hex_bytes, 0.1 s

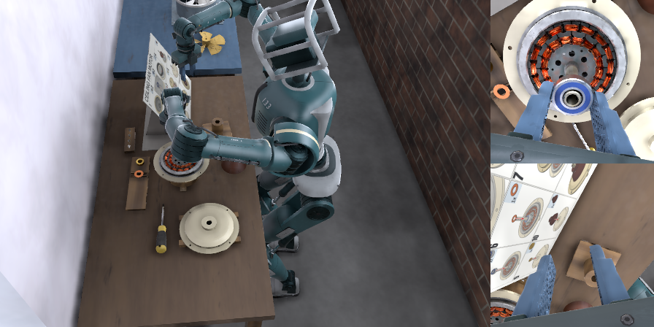R -192 1141 1408, -1 100 -1, 70 1 72, 36. L -201 1184 1095, 1 100 2, 82 0 -57, 38. Base. Camera 1371, 2 76 64, 100 -3 0

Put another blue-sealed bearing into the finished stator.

800800800800800800ABB7FF7FF81F800800800FF2800800800
